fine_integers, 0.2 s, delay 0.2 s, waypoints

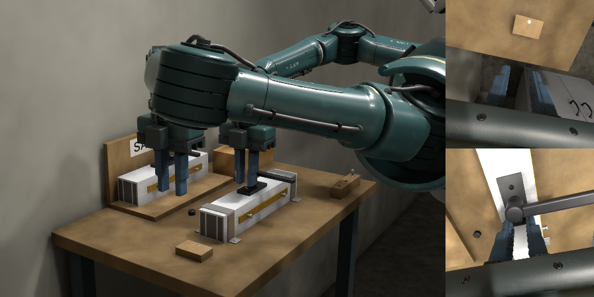R 438 22 91, 0 0 -100, -100 -1 0, 18. L 435 266 151, -1 0 -100, -100 0 1, 28. Base. Camera -158 971 497, 54 -79 -29, -82 -57 0
43842,2187,9065,-22287,22125,46,1793,43519,26593,15085,22173,-22154,-16,2825,0,0,0

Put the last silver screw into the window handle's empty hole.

43589,795,19065,-22293,22104,68,2267,43491,26626,15066,22259,-22138,-14,2825,10,3,-1
